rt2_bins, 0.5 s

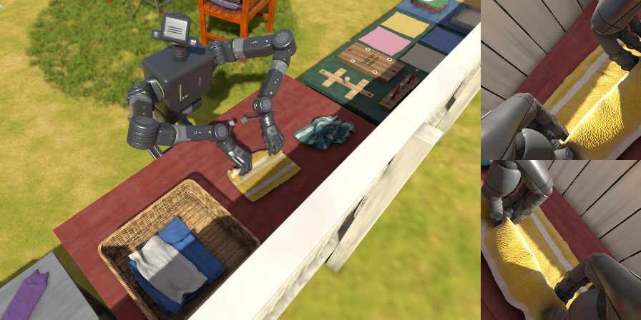R 524 -80 822, 8 0 -100, 94 34 7, 8, tips 19 32 125, 21 55 126, 7 54 127, -14 50 122, -27 49 109. L 548 74 822, 8 0 -100, -93 35 -8, 5, tips 17 -31 125, 21 -53 126, 1 -50 127, -13 -48 122, -28 -49 109. Base. Camera 1072 -704 1951, -41 45 -79, 72 69 2

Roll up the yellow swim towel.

0 134 128 143 129 177 129 255 128 130 127 128 127 128 128 127 128 128 128 128 128 128 128 134 128 143 129 177 129 255 128 127 127 128 129 128 128 128 128 128 128 128 128 128 128 128 128 128
